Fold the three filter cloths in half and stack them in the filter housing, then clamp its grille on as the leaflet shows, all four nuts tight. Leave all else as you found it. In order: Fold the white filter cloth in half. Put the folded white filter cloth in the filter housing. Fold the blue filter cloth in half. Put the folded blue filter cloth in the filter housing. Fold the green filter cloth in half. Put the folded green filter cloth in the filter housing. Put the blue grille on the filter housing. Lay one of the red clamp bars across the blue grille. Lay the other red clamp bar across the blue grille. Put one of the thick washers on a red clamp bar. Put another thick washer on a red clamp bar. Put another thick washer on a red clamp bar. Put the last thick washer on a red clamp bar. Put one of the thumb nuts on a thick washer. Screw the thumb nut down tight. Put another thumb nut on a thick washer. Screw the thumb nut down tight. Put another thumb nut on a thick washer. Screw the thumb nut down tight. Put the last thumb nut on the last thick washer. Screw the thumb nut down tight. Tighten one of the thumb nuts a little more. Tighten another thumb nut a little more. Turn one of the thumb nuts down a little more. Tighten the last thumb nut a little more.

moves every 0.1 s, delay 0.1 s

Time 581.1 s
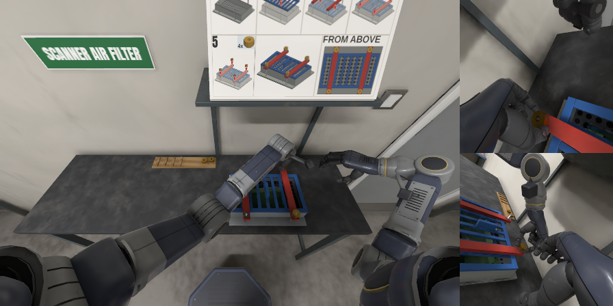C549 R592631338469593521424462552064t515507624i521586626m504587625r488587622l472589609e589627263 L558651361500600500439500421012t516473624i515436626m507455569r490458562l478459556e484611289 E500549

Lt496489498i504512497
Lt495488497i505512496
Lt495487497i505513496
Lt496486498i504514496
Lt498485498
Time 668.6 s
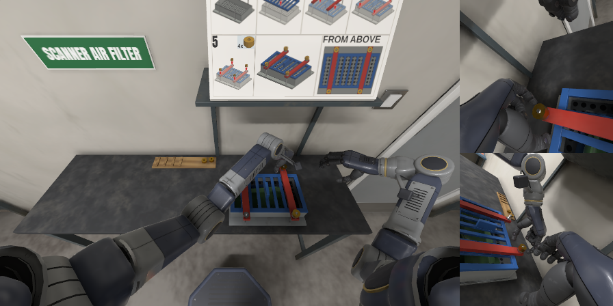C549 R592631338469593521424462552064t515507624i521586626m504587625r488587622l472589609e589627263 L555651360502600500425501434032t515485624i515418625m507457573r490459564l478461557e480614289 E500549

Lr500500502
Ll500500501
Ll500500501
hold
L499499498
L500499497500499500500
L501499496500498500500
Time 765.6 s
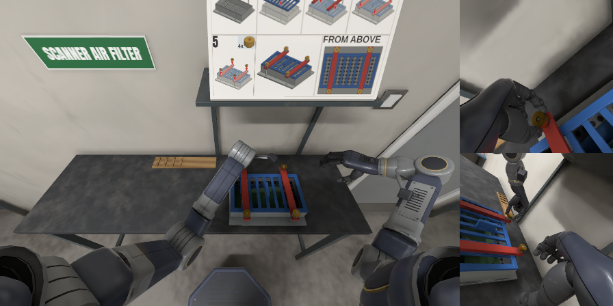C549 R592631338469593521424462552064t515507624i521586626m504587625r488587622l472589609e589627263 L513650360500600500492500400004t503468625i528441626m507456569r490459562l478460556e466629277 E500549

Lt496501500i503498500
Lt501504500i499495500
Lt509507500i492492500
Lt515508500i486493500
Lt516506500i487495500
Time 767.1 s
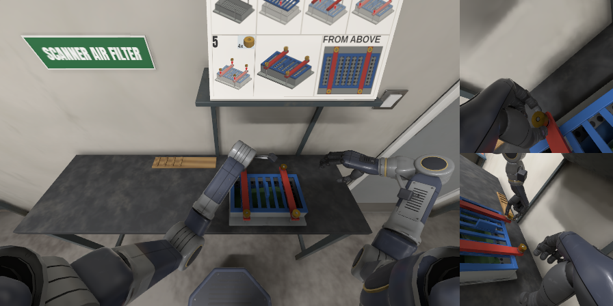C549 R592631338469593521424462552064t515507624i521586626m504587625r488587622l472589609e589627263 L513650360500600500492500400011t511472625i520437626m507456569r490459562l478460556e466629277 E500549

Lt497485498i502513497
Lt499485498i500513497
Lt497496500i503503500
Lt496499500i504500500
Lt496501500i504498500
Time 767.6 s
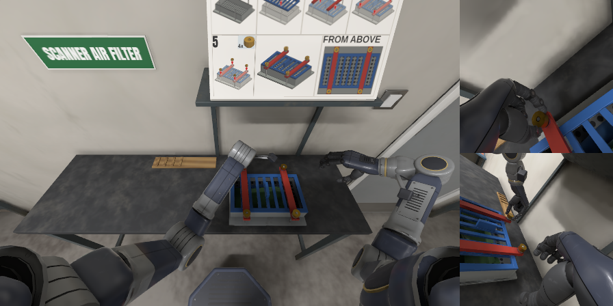C549 R592631338469593521424462552064t515507624i521586626m504587625r488587622l472589609e589627263 L513650360500600500492500400004t502468625i528441626m507456569r490459562l478460556e466629276 E500549

Lt499503499i501496499
Lt506506500i495493500
Lt513508500i488492500
Lt516507500i485494500
Lt512502500i490499500
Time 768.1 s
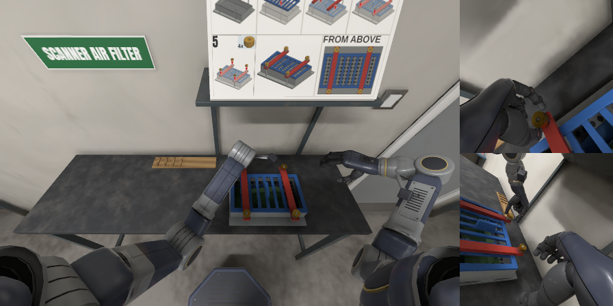C549 R592631338469593521424462552064t515507624i521586626m504587625r488587622l472589609e589627263 L513650360500600500492500400015t508474625i522433626m507456569r490459562l478460556e466629276 E500549

Lt506495499i496506499
Lt502489498i500511498
Lt500487498i501513498
Lt498489498
Lt497489497i502511497
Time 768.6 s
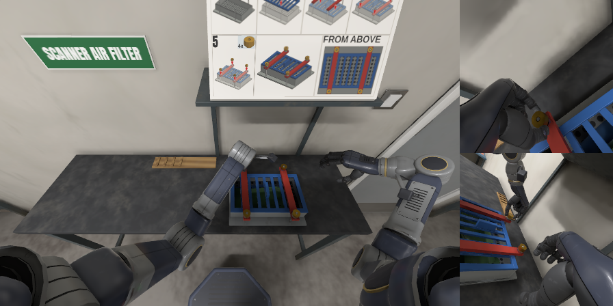C549 R592631338469593521424462552064t515507624i521586626m504587625r488587622l472589609e589627263 L513650360500600500492500400012t517472625i515436625m507456569r490459562l478460556e466629276 E500549

Lt496489497i503511496
Lt496488497i505512496
Lt495487498i505512497
Lt496486498i505513497
Lt496485498i503513497
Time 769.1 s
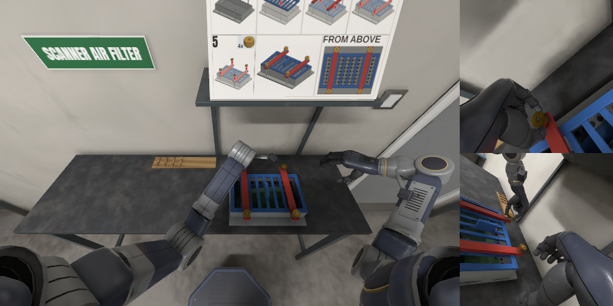C549 R592631338469593521424462552064t515507624i521586626m504587625r488587622l472589609e589627263 L513650360500600500492500400011t511472625i521437625m507456569r490459562l478460556e466629276 E500549

Lt499485498i502513497
Lt501485498i500513497
Lt496497500i503502500
Lt495501500i504498500
Li502497500
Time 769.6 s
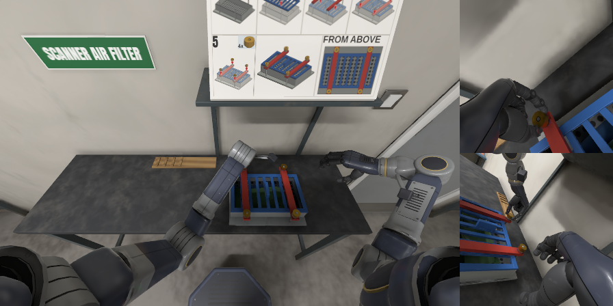C549 R592631338469593521424462552064t515507624i521586626m504587625r488587622l472589609e589627263 L513650360500600500492500400003t501467625i529442626m507456569r490459562l478460556e466629277 E500549

Lt503505500i498494500
Lt510507500i490492500
Lt516508500i485493500
Lt514504499i487497499
Lt509498499i494503499
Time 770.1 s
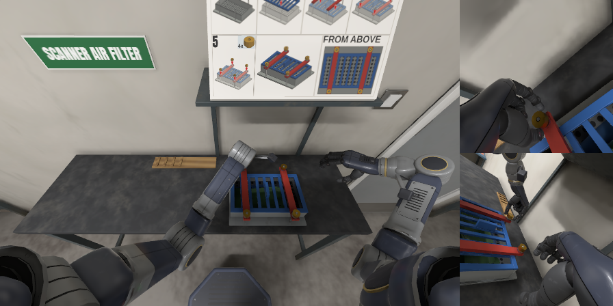C549 R592631338469593521424462552064t515507624i521586626m504587625r488587622l472589609e589627263 L513650360500600500492500400016t512475625i519432626m507456569r490459562l478460556e466629276 E500549

Lt503491498i499509498
Lt501488498i501512498
Lt498489498i502512498
hold
Lt497489498i503511497
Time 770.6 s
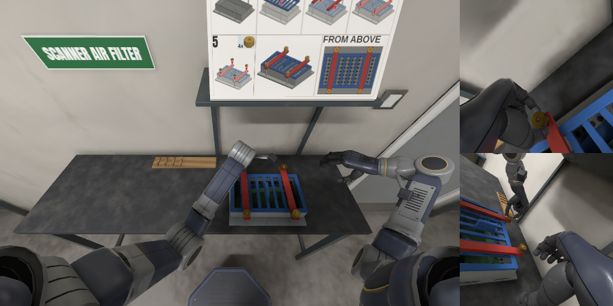C549 R592631338469593521424462552064t515507624i521586626m504587625r488587622l472589609e589627263 L513650360500600500492500400012t516473625i516436626m507456568r490459562l478460556e466629276 E500549

Lt496488498i504511497
Lt495487498i504512497
Lt495486497i504512496
Lt497485497i504513496
Lt498485498i503514497
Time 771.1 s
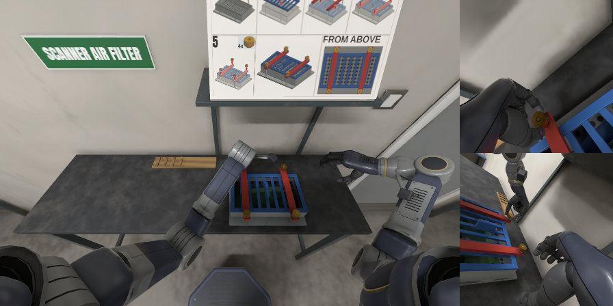C549 R592631338469593521424462552064t515507624i521586626m504587625r488587622l472589609e589627263 L513650360500600500492500400009t508471625i523438626m507456569r490459562l478460556e466629277 E500549

Lt500485498
Lt497496500i503503500
Lt496499500i504499500
Lt496501500i504498500
L499500499t500503500i500496500
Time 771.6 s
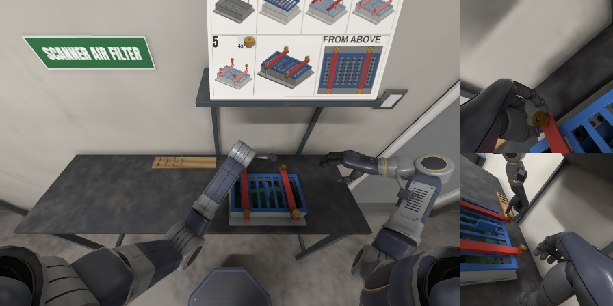C549 R592631338469593521424462552064t515507624i521586626m504587625r488587622l472589609e589627263 L513650360500600500492500400004t500468625i531441626m507456569r490459562l478460556e466629276 E500549

Lt507507500i493493500
Lt514508500i486492500
Lt516506500i486494500
Lt511501499i491500499
Lt505494499i497507499
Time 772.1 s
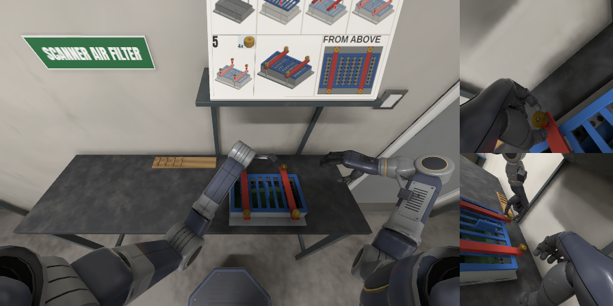C549 R592631338469593521424462552064t515507624i521586626m504587625r488587622l472589609e589627263 L513650360500600500492500400017t516476625i516432626m507456569r490459562l478460556e466629276 E500549

Lt501489498i500512498
Lt500488498i501512498
Lt498489498i502511497
Lt497489498
Lt496489498i504511497
Lt495488498i505512497
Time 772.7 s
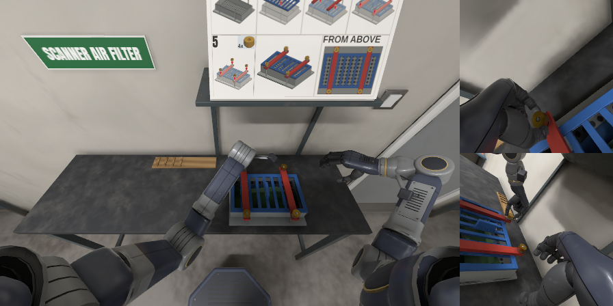C549 R592631338469593521424462552064t515507624i521586626m504587625r488587622l472589609e589627263 L513650360500600500492500400011t516472625i516436626m507456568r490459562l478460556e466629276 E500549

Lt495487497i505512496
Lt496486497i504513496
Lt497485498i503514497
Lt499485498
Lt501485498i499513497
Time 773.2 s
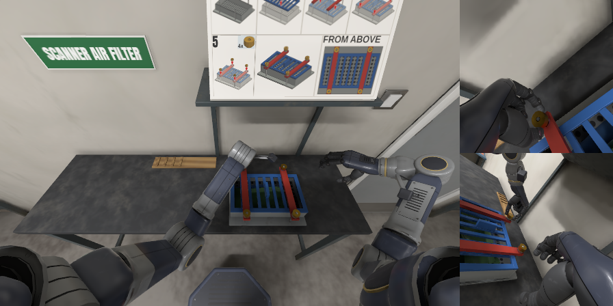C549 R592631338469593521424462552064t515507624i521586626m504587625r488587622l472589609e589627263 L513650360500600500492500400006t504469625i526440626m507456569r490459562l478460556e466629276 E500549

Lt496498500i503501500
Lt495501500i504498500
Lt498503500i503497500
Lt505506500i497494500
Lt512508500i489492500
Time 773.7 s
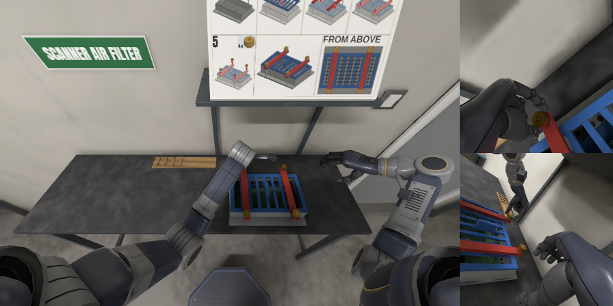C549 R592631338469593521424462552064t515507624i521586626m504587625r488587622l472589609e589627263 L513650360500600500492500400006t498468625i531440626m507456569r490459562l478460556e466629276 E500549

Lt516507499i485493499
Lt513503499i489498499
Lt507497499i495504499
Lt502490499i499510499
Lt500487498i501513498
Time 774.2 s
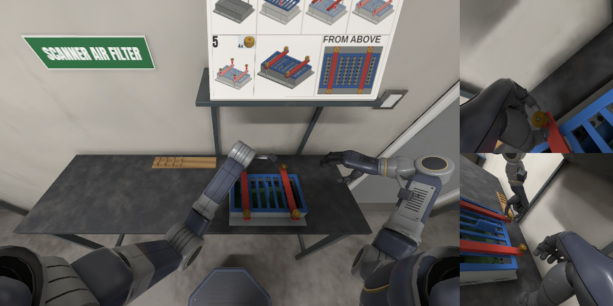C549 R592631338469593521424462552064t515507624i521586626m504587625r488587622l472589609e589627263 L513651360500600500492500400014t517474624i516434625m507456569r490459562l478460556e466629276 E500549

Lt498489498
Lt497489498i502511497
Lt497489498i503511497
Lt496488498i505512497
Lt495487498i505512497
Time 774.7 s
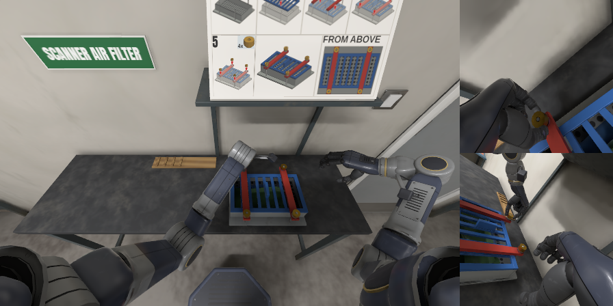C549 R592631338469593521424462552064t515507624i521586626m504587625r488587622l472589609e589627263 L513650360500600500492500400011t514472625i517436626m507456569r490459562l478460556e466629276 E500549

Lt495486497i505513496
Lt496485497i503513496
Lt499485498i502514497
Lt501486498
Lt497497500i503502500
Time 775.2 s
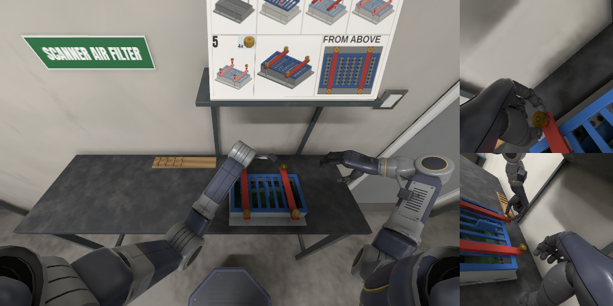C549 R592631338469593521424462552064t515507624i521586626m504587625r488587622l472589609e589627263 L513650360500600500492500400005t503468625i527441626m507456569r490459562l478460556e466629276 E500549

Lt496500500i504499500
Lt496501500i503498500
Lt501504500i499495500
Lt509507500i492492500
Lt515508500i486492500
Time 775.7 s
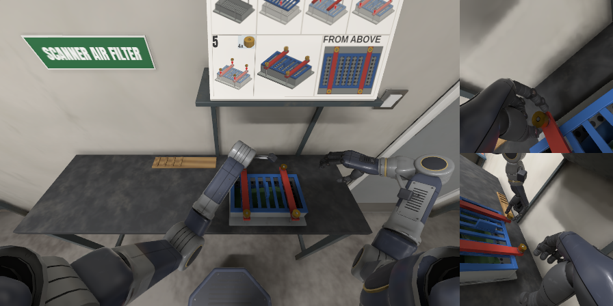C549 R592631338469593521424462552064t515507624i521586626m504587625r488587622l472589609e589627263 L513651360500600500492500400008t500470625i530438626m507456569r490459562l478460556e466629276 E500549

Lt515506500i486495500
Lt509500499i492502499
Lt504492498i498508498
Lt501487498i501513498
Lt498488498i502512498
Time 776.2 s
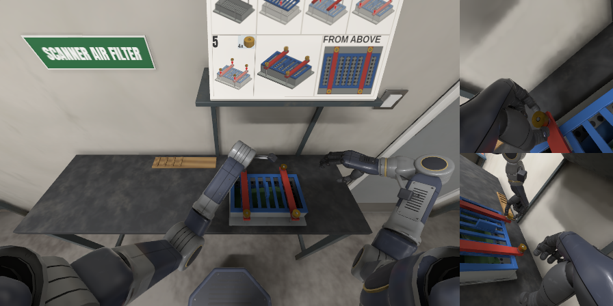C549 R592631338469593521424462552064t515507624i521586626m504587625r488587622l472589609e589627263 L513651360500600500492500400013t517473624i515435625m507456568r490459562l478460556e466629276 E500549

hold
L499500499t497489498
Lt496489498i503512497
Lt496488497i505512496
Lt495486497i505513496
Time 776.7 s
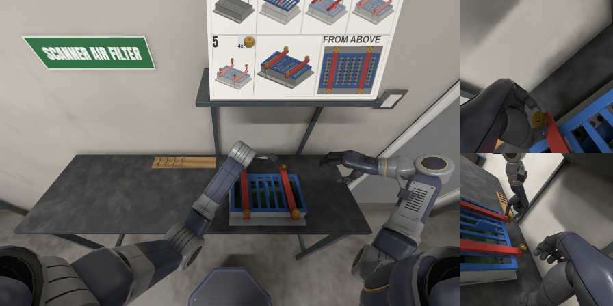C549 R592631338469593521424462552064t515507624i521586626m504587625r488587622l472589609e589627263 L513650360500600500492500400011t513472625i517436626m507456569r490459562l478460556e466629276 E500549

Lt496485498i504513497
Lt498485498i503513497
Lt500485498i501513497
Lt496496500i503503500
Lt496499500i504500500
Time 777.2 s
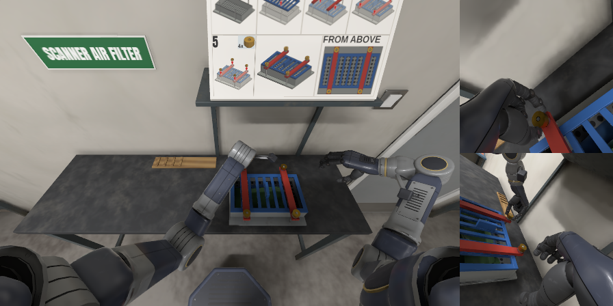C549 R592631338469593521424462552064t515507624i521586626m504587625r488587622l472589609e589627263 L513650360500600500492500400004t503468625i528441626m507456569r490459562l478460556e466629277 E500549

Lt496501500i504499500
Lt499503499i501497499
Lt506506500i495493500
Lt513508500i488492500
Lt516507500i485494500
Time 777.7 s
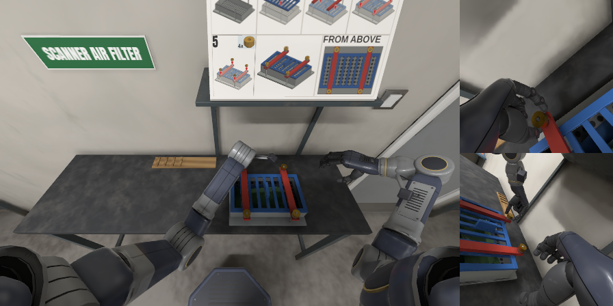C549 R592631338469593521424462552064t515507624i521586626m504587625r488587622l472589609e589627263 L513651360500600500492500400011t503472625i528436626m507456569r490459562l478460556e466629276 E500549

Lt512502499i490499499
Lt506495499i496505499
Lt502489498i500511498
Lt500487498i501513498
Lt498489498
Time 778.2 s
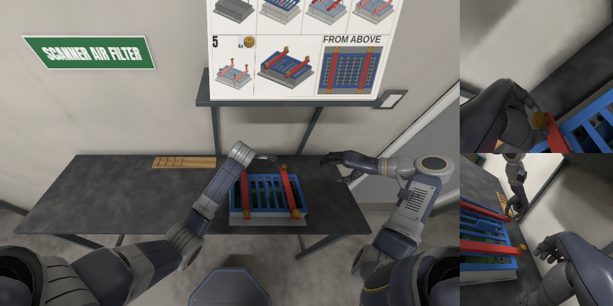C549 R592631338469593521424462552064t515507624i521586626m504587625r488587622l472589609e589627263 L513651360500600500492500400012t517473624i515435625m507456568r490459562l478460556e466629276 E500549

Lt497489498i502511497
Lt497489498i504511497
Lt496488498i505512497
Lt495487498i505512497
Lt495486498i504513497
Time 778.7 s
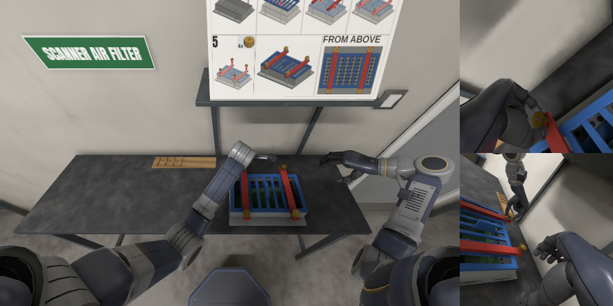C549 R592631338469593521424462552064t515507624i521586626m504587625r488587622l472589609e589627263 L513650360500600500492500400011t512472625i519436626m507456569r490459562l478460556e466629276 E500549

Lt496485498i503513497
Lt499485498i502514497
Lt501485498i500513496
Lt496498499i503501499
Lt495501499i504498499
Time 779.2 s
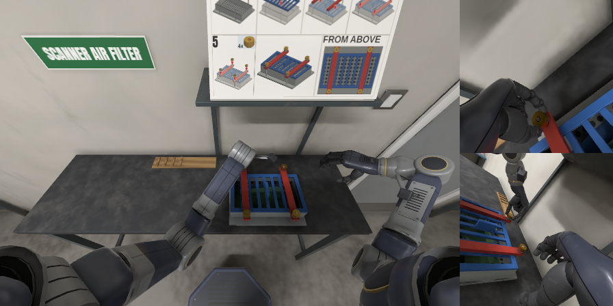C549 R592631338469593521424462552064t515507624i521586626m504587625r488587622l472589609e589627263 L513650360500600500492500400004t503468625i528442626m507456569r490459562l478460556e466629276 E500549

Lt497502500i503497500
Lt503505500i498494500
Lt510508500i490492500
Lt516507500i485493500
Lt514504500i487497500
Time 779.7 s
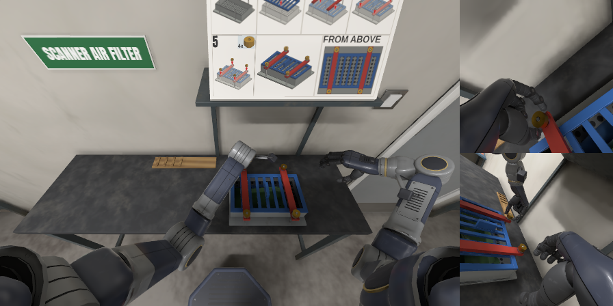C549 R592631338469593521424462552064t515507624i521586626m504587625r488587622l472589609e589627263 L513651360500600500492500400011t503472625i527435625m507456569r490459562l478460556e466629276 E500549

Lt509498500i494503500
Lt503491499i499509499
Lt501487498i501513498
Lt498489498i502512498
Lt498489497i502511497
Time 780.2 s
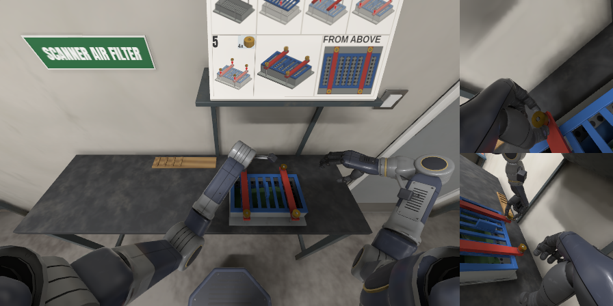C549 R592631338469593521424462552064t515507624i521586626m504587625r488587622l472589609e589627263 L513651360500600500492500400012t516472625i515436626m507456569r490459562l478460556e466629276 E500549

Lt497489497i503511496
Lt496488497i504512496
Lt495487498i505512497
Lt495486498i504513497
Lt496485498i503513497
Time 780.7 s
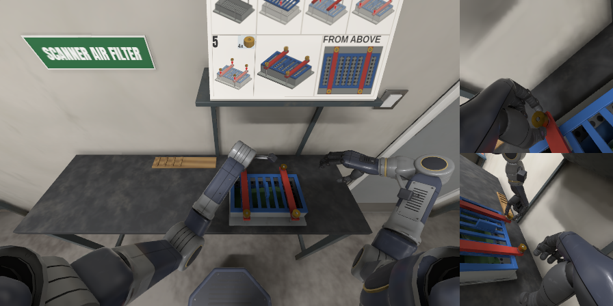C549 R592631338469593521424462552064t515507624i521586626m504587625r488587622l472589609e589627263 L513651360500600500492500400010t510472625i521437626m507456569r490459562l478460556e466629276 E500549

Lt498485498i502513497
Lt500485498i500513497
Lt497496499i503503499
Lt496500499i504500499
Lt496501500i505498500
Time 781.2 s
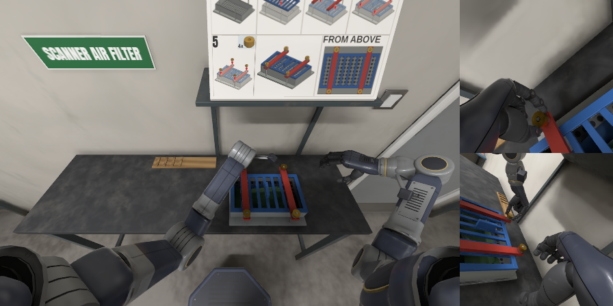C549 R592631338469593521424462552064t515507624i521586626m504587625r488587622l472589609e589627263 L513651360500600500492500400004t501468625i529441626m507456569r490459562l478460556e466629276 E500549

Lt500504500i501496500
Lt507507500i493493500
Lt514507500i486493500
Lt516506500i486495500
Lt511500500i491500500
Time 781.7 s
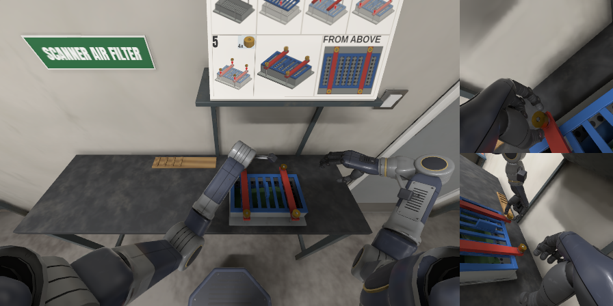C549 R592631338469593521424462552064t515507624i521586626m504587625r488587622l472589609e589627263 L513651360500600500492500400015t509475625i521433626m507456569r490459562l478460556e466629276 E500549

Lt505494499i497506499
Lt501488498i500512498
Lt500488498i501512498
Lt498489498
Lt497489498i503511497
Lt496489497i504511496
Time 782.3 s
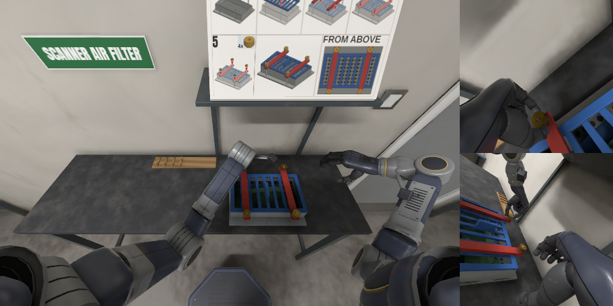C549 R592631338469593521424462552064t515507624i521586626m504587625r488587622l472589609e589627263 L513651360500600500492500400011t516472625i515436626m507456568r490459562l478460556e466629276 E500549

Lt495488497i505512496
Lt495487497i505512496
Lt496486498i504513497
Lt497485498i503513497
Lt499485498i501513497
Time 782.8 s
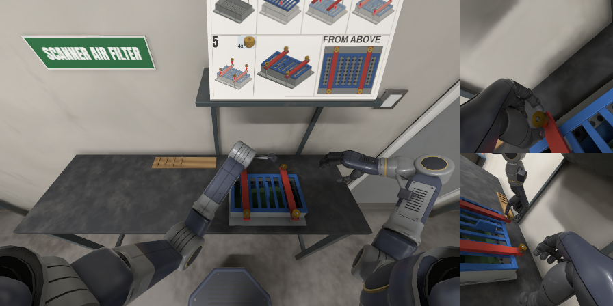C549 R592631338469593521424462552064t515507624i521586626m504587625r488587622l472589609e589627263 L513651360500600500492500400009t508471625i523438625m507456569r490459562l478460556e466629276 E500549

Li499513497
Lt496498500i503501500
Lt495501500i504498500
L499500499t498503500i503496500
Lt504506500i496494500
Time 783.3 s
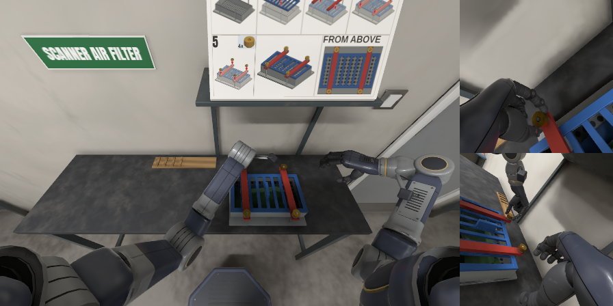C549 R592631338469593521424462552064t515507624i521586626m504587625r488587622l472589609e589627263 L513651360500600500492500400005t499468625i531440626m507456569r490459562l478460556e466629276 E500549

Lt512508500i489492500
Lt516507500i485494500
Lt513503500i489498500
Lt507496499i495504499
Lt502490498i499510498
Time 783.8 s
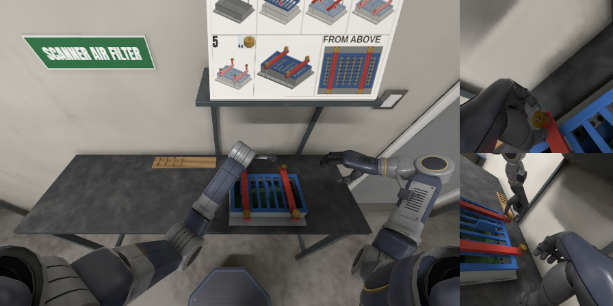C549 R592631338469593521424462552064t515507624i521586626m504587625r488587622l472589609e589627263 L513651360500600500492500400017t516476625i516432626m507456569r490459562l478460556e466629276 E500549

Lt500487498i501513498
Lt498489498i502512498
Li502511497
Lt497489497i503511496
Lt496488497i504512496
